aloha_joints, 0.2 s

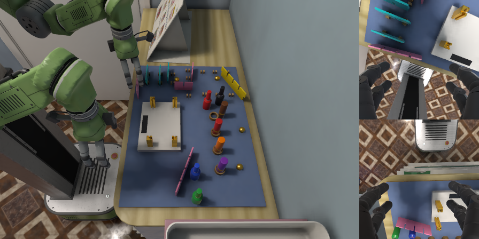R joints -2 -64 96 84 68 -157 -20, 342 -190 1045, 0 0 -100, 0 100 0, 102, tips 18 -59 147, 18 58 147, -18 58 147, -18 -58 147. L joints -18 -43 86 75 108 162 -125, 381 96 1030, 1 0 -100, 33 -95 0, 101, tips 18 59 147, 18 -58 147, -18 -58 147, -18 58 147. Torso joints 806. Base. Camera 531 -461 1570, 2 55 -83, 100 -1 2
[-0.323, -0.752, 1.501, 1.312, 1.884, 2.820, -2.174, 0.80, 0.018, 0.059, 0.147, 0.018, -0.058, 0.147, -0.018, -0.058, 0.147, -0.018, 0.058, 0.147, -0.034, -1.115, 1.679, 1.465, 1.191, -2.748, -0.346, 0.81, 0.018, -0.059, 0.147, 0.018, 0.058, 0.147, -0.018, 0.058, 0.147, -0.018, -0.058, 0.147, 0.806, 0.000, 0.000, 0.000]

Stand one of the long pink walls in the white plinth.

[-0.281, -0.785, 1.455, 1.360, 1.998, 2.683, -1.756, 0.69, 0.018, 0.054, 0.147, 0.018, -0.047, 0.147, -0.018, -0.047, 0.147, -0.018, 0.047, 0.147, -0.035, -1.117, 1.681, 1.469, 1.200, -2.758, -0.336, 0.69, 0.018, -0.054, 0.147, 0.018, 0.047, 0.147, -0.018, 0.047, 0.147, -0.018, -0.047, 0.147, 0.805, 0.000, 0.000, 0.000]
